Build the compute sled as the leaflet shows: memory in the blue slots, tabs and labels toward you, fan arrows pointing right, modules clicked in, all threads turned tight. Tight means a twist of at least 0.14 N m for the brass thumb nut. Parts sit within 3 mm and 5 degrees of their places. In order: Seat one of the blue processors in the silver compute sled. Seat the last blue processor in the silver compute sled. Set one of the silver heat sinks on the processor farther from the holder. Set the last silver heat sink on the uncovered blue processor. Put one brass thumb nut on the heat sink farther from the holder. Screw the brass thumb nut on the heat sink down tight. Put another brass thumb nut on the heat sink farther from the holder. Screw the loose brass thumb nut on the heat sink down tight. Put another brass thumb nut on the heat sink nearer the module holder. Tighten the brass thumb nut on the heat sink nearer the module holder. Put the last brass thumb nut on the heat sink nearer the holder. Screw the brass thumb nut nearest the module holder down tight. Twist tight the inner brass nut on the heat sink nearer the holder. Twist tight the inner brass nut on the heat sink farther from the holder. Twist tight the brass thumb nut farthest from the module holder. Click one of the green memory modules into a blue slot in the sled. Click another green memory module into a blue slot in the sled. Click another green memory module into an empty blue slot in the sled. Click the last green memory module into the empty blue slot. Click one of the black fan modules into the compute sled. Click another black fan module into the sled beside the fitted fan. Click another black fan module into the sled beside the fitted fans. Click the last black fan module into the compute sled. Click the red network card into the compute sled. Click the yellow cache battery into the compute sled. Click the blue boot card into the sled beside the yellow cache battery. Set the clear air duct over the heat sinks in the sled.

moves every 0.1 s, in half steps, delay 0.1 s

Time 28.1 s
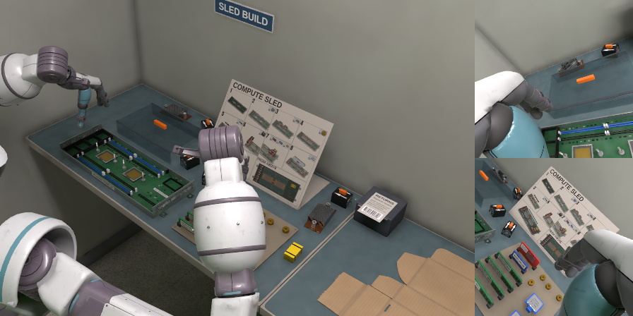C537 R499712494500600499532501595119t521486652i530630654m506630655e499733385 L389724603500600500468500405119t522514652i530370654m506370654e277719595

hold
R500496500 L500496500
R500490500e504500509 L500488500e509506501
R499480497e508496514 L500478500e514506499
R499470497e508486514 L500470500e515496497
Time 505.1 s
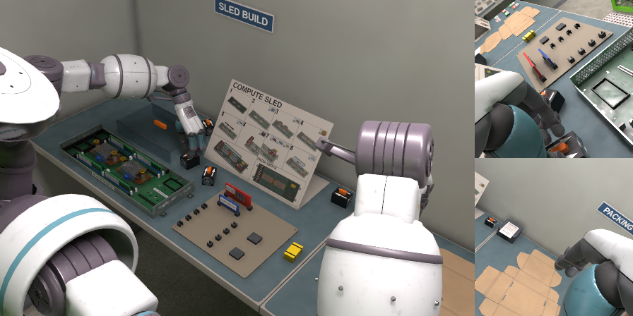C537 R565651402500600499567501574119t521486652i530630654m506630655e527677306 L465767612498600502437497577019t521462653i534422655m509422654e365680575

L501512498500502500500
L503506499
hold
Li500499500
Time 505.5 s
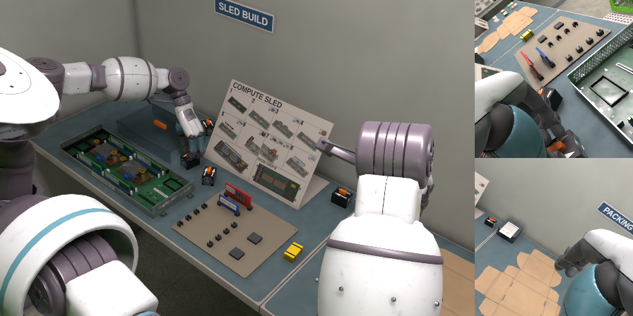C537 R565651402500600499567501574119t521486652i530630654m506630655e527676306 L465769612498600502437497578019t521462653i534423655m509422654e366682575

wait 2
Lt500496500i500504500m500503500
L499502502t500495500i500505500m500505500
L499500502t500495500i500505500m500505500
Lt500495500i500506500m500505500
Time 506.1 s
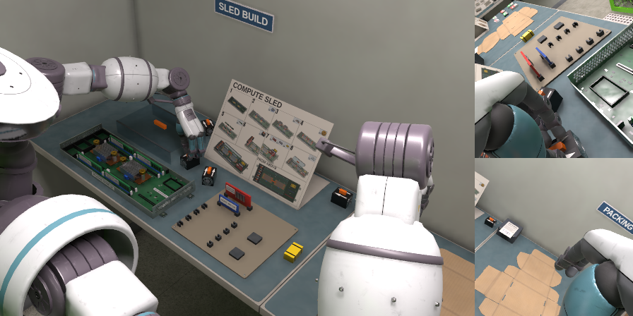C537 R565651402500600499567501574119t521486652i530630654m506630655e527677306 L465769612498600502437498578012t521459653i534426655m509426655e366682575

Lt500501500i500505500m500505500
L500502500i500506500m500505500
Lt501496499i499502499m500501499
Lt501488497i499503498m500502498
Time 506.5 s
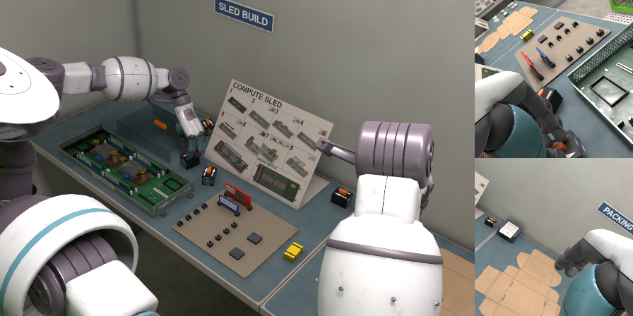C537 R565651402500600499567501574119t521486652i530630654m506630655e527677306 L465768612498600502437497578008t521459654i534431655m509431655e366682575

L499502502t502483495i499504497m500503497
Lt502484495i499506497m499505497
Li498507498
Lt501487496m499506498
hold
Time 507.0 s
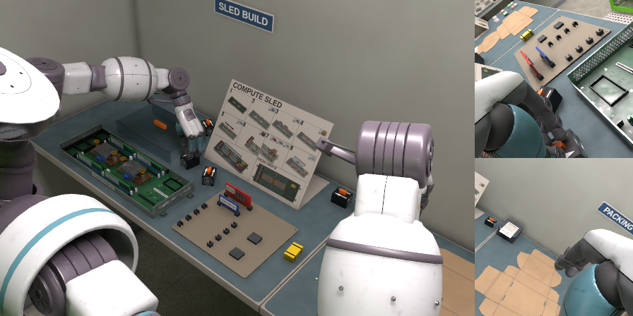C537 R565651402500600499567501574119t521486652i530630654m506630655e527677306 L465769612498600502437497578005t521455653i534430655m508429654e366682575

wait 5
L502502501
hold
hold
hold
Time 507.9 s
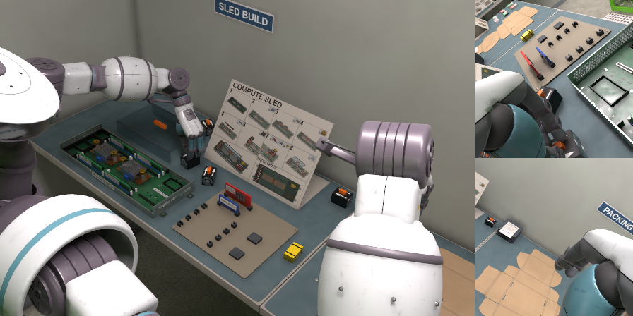C537 R565651402500600499567501574119t521486652i530630654m506630655e527676306 L465769612498600502437497578005t521455653i533430655m508430654e366682575

L502494501
L502486501
L500474500
L500466500
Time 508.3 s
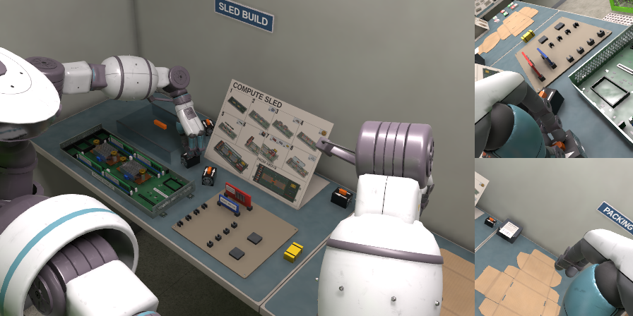C537 R565651402500600499567501574119t521486652i530630654m506630655e527677306 L466767612498600502437497578005t521455653i533430655m508430654e366681575

L500470500
L500480500e499484502
L498492499
L500496500
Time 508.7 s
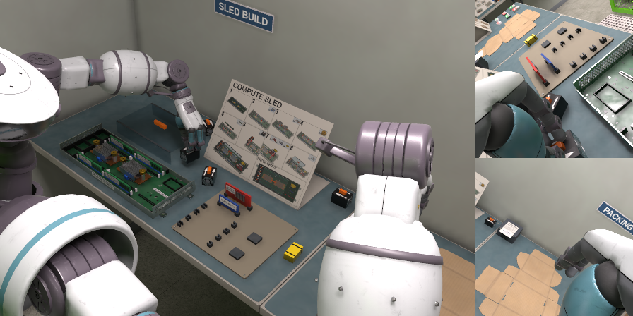C537 R565651402500600499567501574119t521486652i530630654m506630655e527676306 L465761612498600502437497578005t521455653i533430655m508430654e364678576

hold
hold
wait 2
L500486500
L496468500500498500500
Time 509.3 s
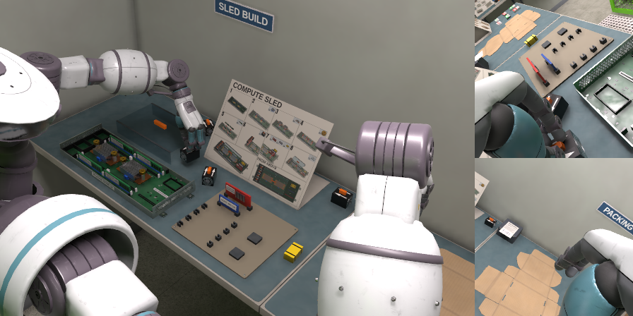C537 R565651402500600499567501574119t521486652i530630654m506630655e527676306 L465761612498600502437497578005t521455653i533430655m508430654e364678576

L480448502500490500500
L460438505500480500500
L440446507498472499500e412466500
L428460509498468499500e400468493
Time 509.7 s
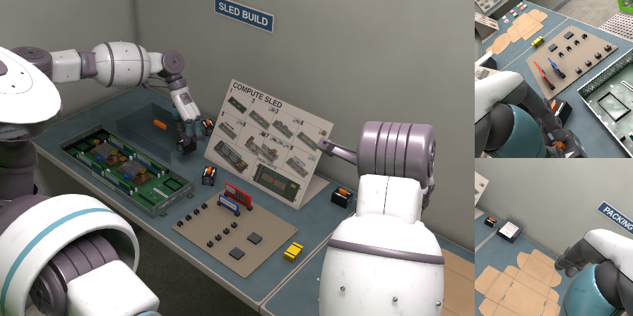C537 R565651402499600499567501574119t521486652i530630654m506630655e527677306 L461751612498600502432497573005t521455653i533430655m508430654e356673576

L421476510500464500500e396480488
L421484512500464500500e397486482
L422494511498464499500e401490480
L422496511498464499500e406490475
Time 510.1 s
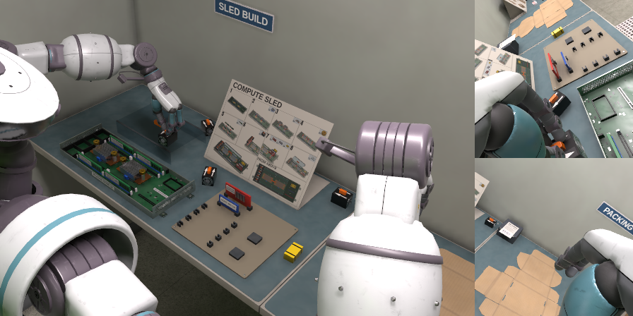C537 R565651402499600499567501574119t521486652i530630654m506630655e527676306 L445745615497600502415497553005t521455653i533430655m508430654e334668574

L421498510498464499500
L422494511501464498500
L422502508500464500500
L423500509500464500500
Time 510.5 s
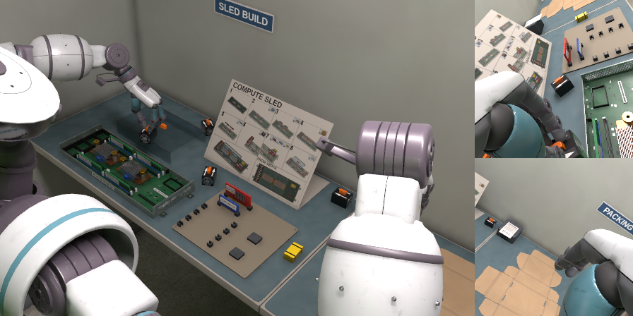C537 R565651402499600499567501574119t521486652i530630654m506630655e527677306 L428745617498600501404497528005t521455653i533430655m508430654e314666568

L422498511500464500500
L422500511500464500500
L422500511500464500500
L422498511500464500500
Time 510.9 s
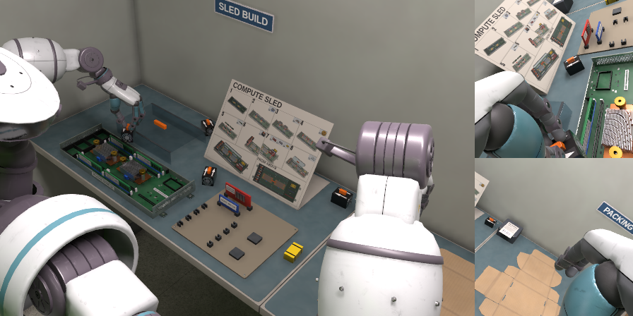C537 R565651402499600499567501574119t521486652i530630654m506630655e527677306 L411745619497600500400497500005t521455653i533430655m508430654e297666559

L422498508500464500500
L422500508502464501500
L422500511502464501500
L422498511500464500500
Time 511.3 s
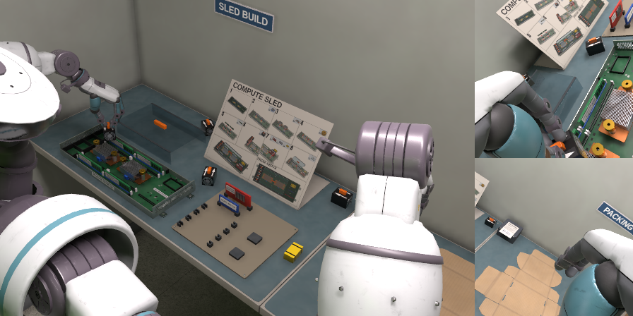C537 R565651402499600499567501574119t521486652i530630654m506630655e527677306 L394745621497600499404497473005t521455653i533430655m508430654e283666549

L422498511500464500500
L422500511500464500500t500487496m500506497
L423506509500464500500e457506454
Re502504504 L423512509502464501500e461510456
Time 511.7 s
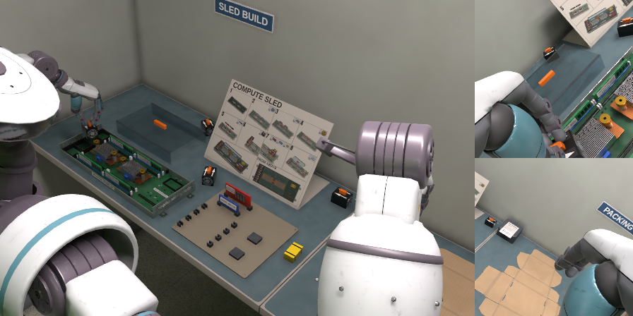C537 R565651402500600499567501574119t521486652i530630654m506630655e527677306 L375745623498600498417498444005t520455653i533430655m509430654e270667536

L429526507502468501500
L442530508500474500500
L460546502499482502500
L484534504
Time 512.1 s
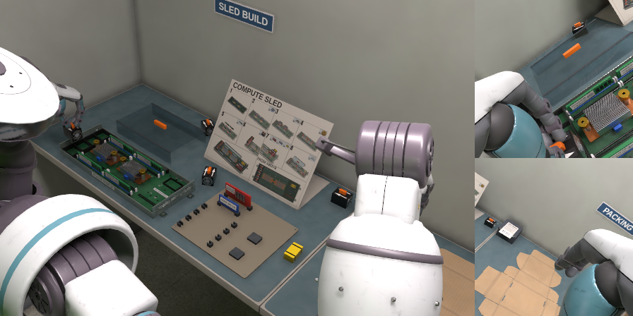C537 R565651402500600499567501574119t521486652i530630654m506630655e527677307 L361750625498600498430497429005t520455653i533430655m509430654e265667531

L497518501
hold
hold
hold
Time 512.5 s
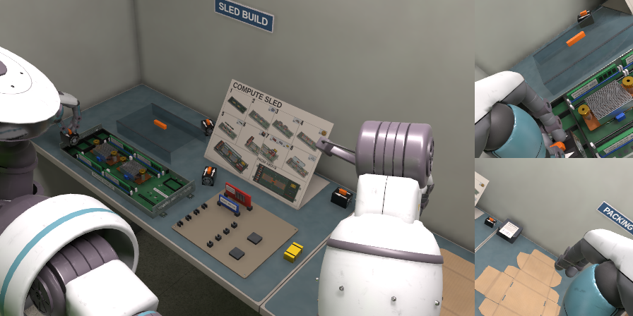C537 R565651402500600499567501574119t521486652i530630654m506630655e527677307 L359755625498600498433498426005t520455653i533430655m509430654e265667530

L500498500500498500500
L500500500
L500504500501498498500
L499508497500496496500
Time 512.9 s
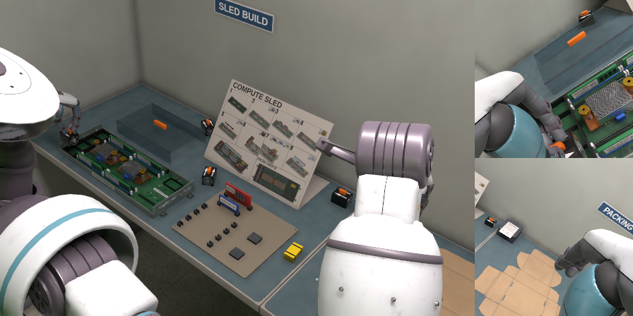C537 R565651402500600499567501574119t521486652i530630654m506630655e527677307 L359754625498600498433498425005t520455653i533430655m509430654e265667530

L498510496500496496500
L499510497
L500512500
L502512501
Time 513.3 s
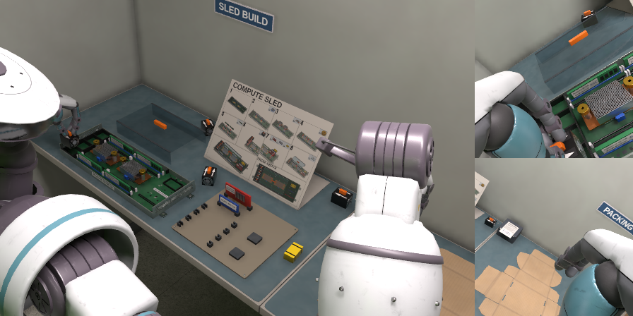C537 R565651402500600499567501574119t521486652i530630654m506630655e527677307 L359757625501600499435499424005t520455653i533430655m509430654e264667530

L500512500
L500510500
L498510499
L500510500
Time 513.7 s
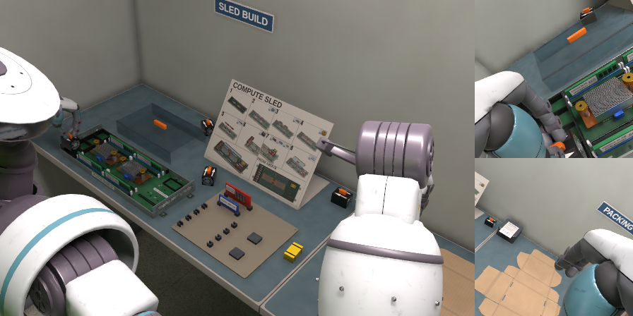C537 R565651402500600499567501574119t521486652i530630654m506630655e527677307 L359759625500600499435499424005t520455653i533430655m509430654e265667531

L500510500
L500508500
L500508500
L500508500
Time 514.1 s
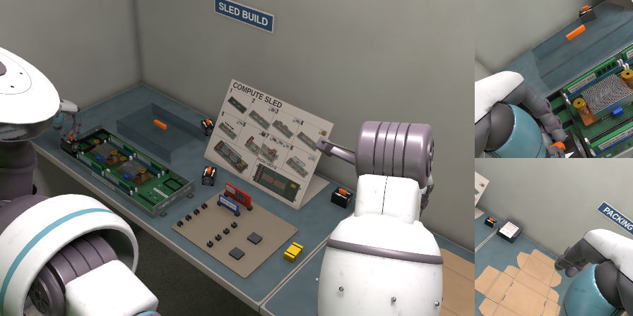C537 R565651402500600499567501574119t521486652i530630654m506630655e527677307 L359761625501600499435499424005t520455653i533430655m509430654e265667531

L500508500
L500506500
L500506500
L500508500
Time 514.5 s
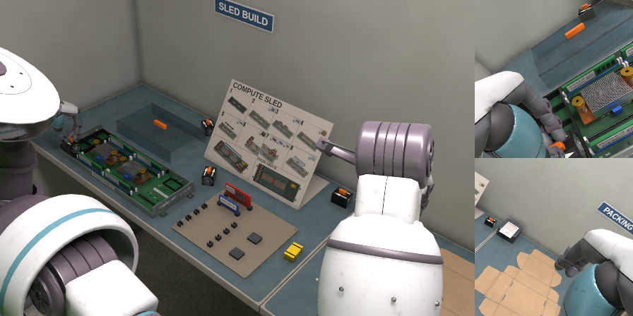C537 R565651402500600499567501574119t521486652i530630654m506630655e527677307 L359763625500600499435499424005t520455653i533430655m509430654e266667532

hold
hold
L498508499
L498514499
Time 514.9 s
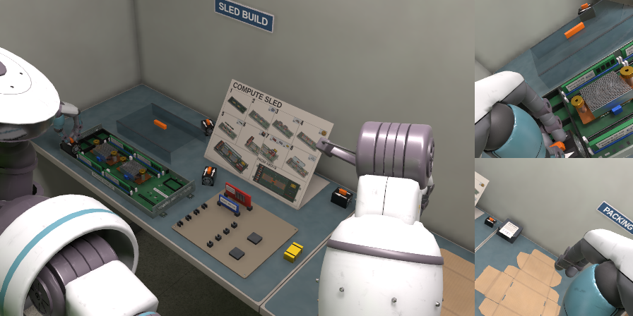C537 R565651402500600499567501574119t521486652i530630654m506630655e527677307 L359764625501600499435500424005t520455653i533430655m509430654e266667532

L498518499
L497522501
L497520501t502487496i500507497m499507497
L497520501
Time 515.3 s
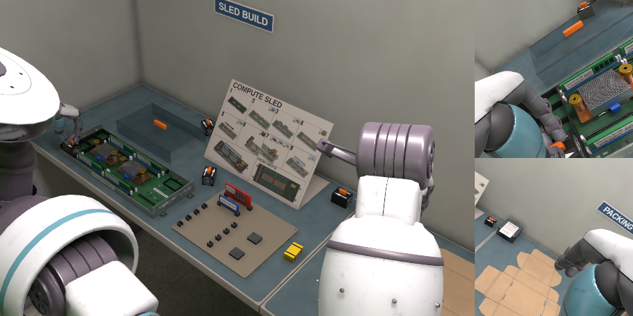C537 R565651402499600499567501574119t521486652i530630654m506630655e527677307 L360765625501600499435500424005t520455653i533430655m509430654e266667533

L496526502
L496528502t502486496i498506498m500505498
L495534501
L495538501
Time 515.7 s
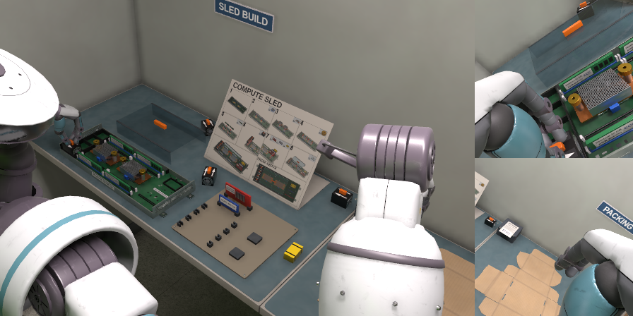C537 R565651401499600499567501574119t521486652i530630654m506630655e527677307 L360766624501600499435500424005t520456653i534431654m509431653e267667533

L494542503
L494546503
hold
hold
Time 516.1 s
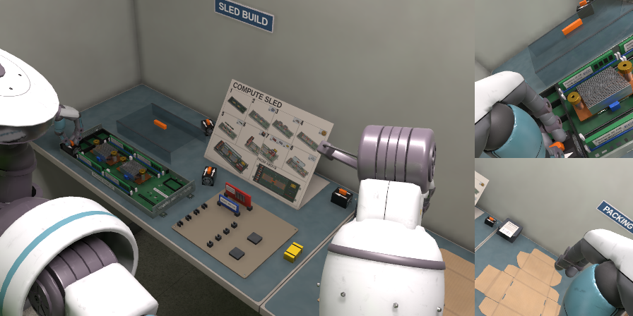C537 R565651401499600499567501574119t521486652i530630654m506630655e527677307 L360767625501600499435500424005t520455653i533430654m509429654e267667534

hold
hold
L497534501
L497526501
L497518501
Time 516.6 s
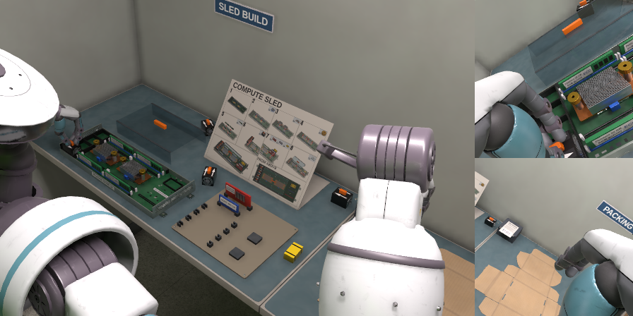C537 R565651401499600499567501574119t521486652i530630654m506630655e527677307 L360767625501600499435499424005t520455653i533431654m509429654e267667534

L497512501
L497504501
L497498501
L497496501
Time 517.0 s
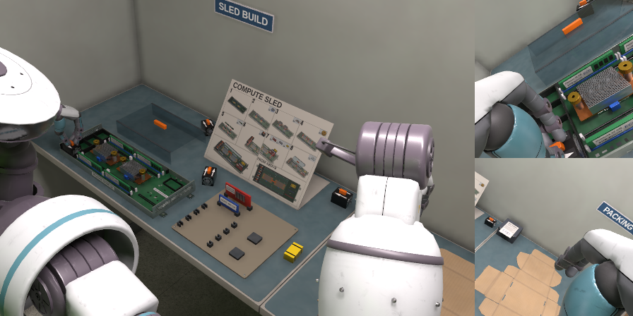C537 R565651402500600499567501574119t521486652i530630654m506630655e527677307 L359767625500600498435499424005t520455653i533430654m509429654e267667533

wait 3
L500500500t501490497i499506498m499505498
L500502500t500497499i500502499m500502499
Lt500501500i500499500m500499500
hold
